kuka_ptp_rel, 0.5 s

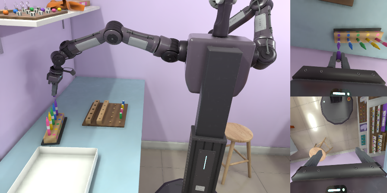R joints 144 2 -133 118 -32 33 -158, 375 -4 243, 0 0 -100, 0 100 0, 110. L joints 36 113 -100 50 -38 41 154, 5 866 190, -4 20 -98, -98 -20 0, 14. Torso joints 771. Base. Camera -1087 207 730, 90 11 -42, 14 -99 5

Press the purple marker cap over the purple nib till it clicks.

L: PTP_REL {A1 0.22, A2 -0.05, A3 -0.27, A4 0.04, A5 0.15, A6 -0.09, A7 0.08}
L: GRIP(0.0)
